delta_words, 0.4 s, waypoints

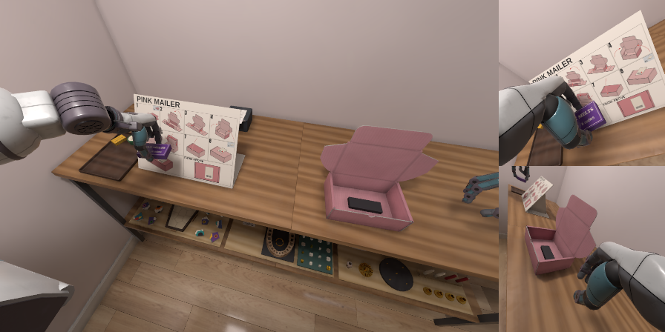R 654 487 281, -17 98 11, -49 -18 85, 28, tips 21 34 153, 30 82 155, 6 82 155. L -318 450 472, 0 100 1, -9 1 -100, 32, tips 21 -20 153, 22 -90 154, 9 -55 80. Base. Head 14 49. Camera 637, 0 75 66, 100 0 0

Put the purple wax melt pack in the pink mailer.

R right 0 tipaway 0 open 1t500499500i500500500m500501500 L right 139 down 7 near 9 tipnear 1 cw 2 close 15t501488498i502512498m500500500 B500500500
